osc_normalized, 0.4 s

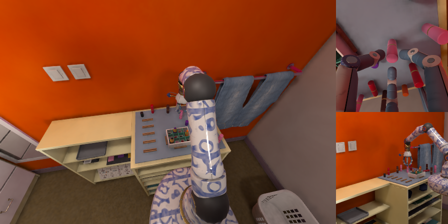R 588 -58 938, 0 0 -100, 60 -80 0, 31, tips 0 -22 147, 20 12 147, -21 13 146. Base. Camera 19 137 1551, 67 -12 -73, -18 -98 0

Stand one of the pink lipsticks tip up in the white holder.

[0.000, 0.001, -0.055, 0.000, 0.000, 0.000, 0.79, 0.000, 0.035, 0.000, -0.026, -0.015, 0.000, 0.028, -0.021, 0.000, 0.000, 0.000, 0.000]
